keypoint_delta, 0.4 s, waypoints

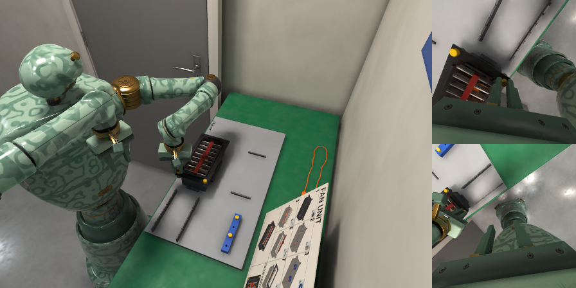R -289 625 547, 1 100 0, -68 1 -73, 40. L -148 811 673, 0 100 -1, -100 0 3, 12. Camera 918, 0 71 71, 100 1 0

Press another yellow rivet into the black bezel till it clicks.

R500500500 L502502500511500499489500500
